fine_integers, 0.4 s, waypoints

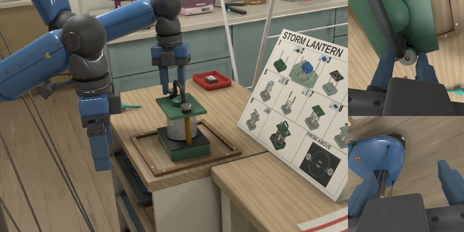R 312 -334 160, 1 0 -100, 0 -100 0, 94. L 481 7 145, 0 0 -100, -95 31 0, 35. Base. Camera 404 -1067 539, 6 91 -40, 99 -10 -8
31206,-33433,15984,31370,40,161,9400,48136,738,14475,-18422,25400,-31,3531,0,0,0

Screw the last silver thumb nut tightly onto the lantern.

31203,-33347,15977,31415,0,-1,9400,47338,580,14498,-28000,14144,2,3531,0,25,2
